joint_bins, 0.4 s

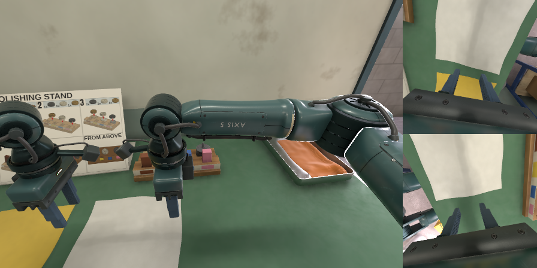R joints 95 12 -88 99 -85 93 -3, 393 23 133, 1 -1 -100, 100 -1 1, 44. L joints 110 60 -106 117 -80 87 -34, 397 252 128, -1 0 -100, -100 0 1, 46. Torso joints 322. Base. Head -6 31. Camera 119 -9 472, 85 -9 -52, -10 -99 0

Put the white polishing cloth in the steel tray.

124 127 125 129 124 125 130 102 123 129 126 129 123 124 128 107 128 128 128 128 128 128
